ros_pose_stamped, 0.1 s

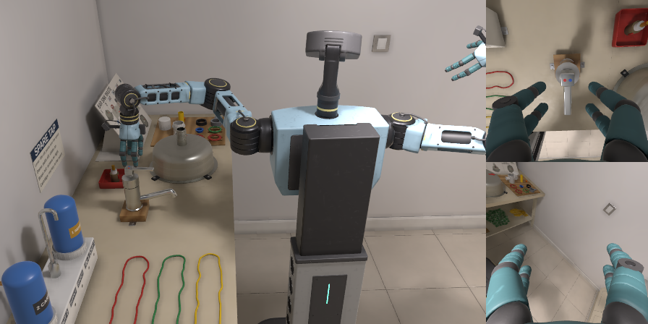R 265 -499 1353, 79 29 -53, 55 -72 42, 112, tips 19 -66 131, 19 66 131, -19 66 131, -19 -66 131. L 218 613 1058, 0 5 -100, 100 -8 0, 60, tips 19 38 131, 19 -38 131, -19 -38 131, -19 38 131. Base. Camera -1166 326 1808, 87 -6 -49, -7 -100 0
right_pose: {position: {x: 0.2645, y: -0.4988, z: 1.3529}, orientation: {x: 0.794, y: 0.369, z: 0.481, w: 0.040}}
right_gripper: {position: 0.1117}
right_thumb: {thumb_x: 0.0186, thumb_y: -0.0658, thumb_z: 0.1312}
right_index: {index_x: 0.0186, index_y: 0.0657, index_z: 0.1312}
right_middle: {middle_x: -0.0186, middle_y: 0.0657, middle_z: 0.1312}
right_ring: {ring_x: -0.0186, ring_y: -0.0657, ring_z: 0.1312}
left_pose: {position: {x: 0.2175, y: 0.6128, z: 1.0582}, orientation: {x: -0.733, y: -0.679, z: -0.017, w: 0.016}}
left_gripper: {position: 0.0602}
left_thumb: {thumb_x: 0.0189, thumb_y: 0.0384, thumb_z: 0.1312}
left_index: {index_x: 0.0186, index_y: -0.0380, index_z: 0.1313}
left_middle: {middle_x: -0.0186, middle_y: -0.0378, middle_z: 0.1314}
left_ring: {ring_x: -0.0186, ring_y: 0.0375, ring_z: 0.1309}
base: {forward: 0.0000, left: 0.0000, turn_left: 0.000}

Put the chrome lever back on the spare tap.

right_pose: {position: {x: 0.2645, y: -0.4995, z: 1.3527}, orientation: {x: 0.794, y: 0.369, z: 0.482, w: 0.040}}
left_pose: {position: {x: 0.2183, y: 0.6030, z: 1.1083}, orientation: {x: -0.712, y: -0.681, z: -0.121, w: 0.122}}
left_gripper: {position: 0.0607}
left_thumb: {thumb_x: 0.0189, thumb_y: 0.0384, thumb_z: 0.1313}
left_index: {index_x: 0.0186, index_y: -0.0386, index_z: 0.1313}
left_middle: {middle_x: -0.0186, middle_y: -0.0387, middle_z: 0.1313}
left_ring: {ring_x: -0.0186, ring_y: 0.0384, ring_z: 0.1309}
base: {forward: -0.0001, left: 0.0000, turn_left: 0.000}
